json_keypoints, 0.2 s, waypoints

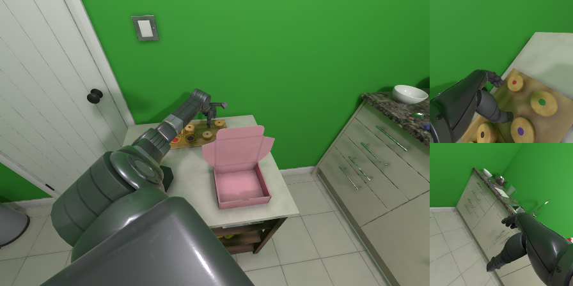R 391 -328 202, 34 0 -94, 94 0 34, 96, tips 15 -12 123, 21 106 124, 4 106 125, -13 107 122, -28 104 102. L 498 627 65, -1 0 -100, -82 -57 1, 73, tips 15 -3 124, 24 -90 126, 6 -91 125, -10 -40 66, -21 -39 60. Base. Head 49 46. Camera 43 62 651, 45 52 -72, 76 -65 0
{"right": {"points": [349.6, -328.1, 315.1, 336.1, -328.5, 182.5, 445.1, -328.1, 222.2], "thumb": [15.0, -12.0, 123.1], "index": [21.1, 105.7, 124.2], "middle": [4.0, 106.3, 125.3], "ring": [-12.5, 106.7, 121.6], "little": [-28.1, 104.4, 102.2]}, "left": {"points": [499.3, 627.1, 184.7, 460.6, 600.0, 65.0, 536.4, 653.3, 64.3], "thumb": [15.1, -2.9, 124.4], "index": [24.0, -90.3, 125.7], "middle": [6.2, -90.8, 125.2], "ring": [-10.1, -40.1, 65.8], "little": [-21.2, -38.9, 59.6]}, "base": [0.0, 0.0, 0.000], "head": [0.862, 0.808]}

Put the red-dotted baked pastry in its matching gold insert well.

{"right": {"points": [349.6, -328.4, 315.5, 335.6, -328.8, 182.9, 444.8, -327.4, 222.2]}, "left": {"points": [544.5, 615.5, 183.9, 506.8, 589.5, 63.9, 582.1, 641.7, 63.9], "thumb": [15.2, -3.0, 124.4], "index": [24.2, -89.5, 126.0], "middle": [6.2, -90.9, 125.2], "ring": [-10.2, -40.1, 65.6], "little": [-21.8, -39.1, 59.1]}}
